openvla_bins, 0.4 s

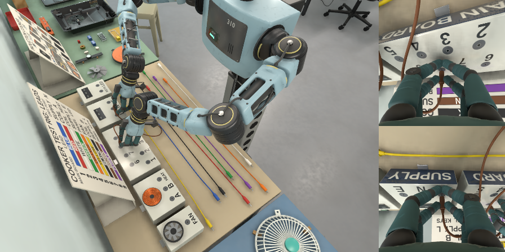R -296 -73 1090, -37 77 52, 62 63 -48, 0, tips 19 -6 130, 19 6 130, -19 12 131, -19 -10 131. L -248 62 992, -46 65 61, 35 76 -55, 0, tips 19 7 131, 19 -5 131, -19 -12 131, -19 11 131. Base. Camera 912, 4 -60 -80

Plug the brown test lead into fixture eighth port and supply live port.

128 128 128 130 132 125 0 128 128 128 128 128 128 128 128 128 128 128 128 128 129 129 130 133 124 0 128 128 128 128 128 128 128 128 128 128 128 128 128 128 128
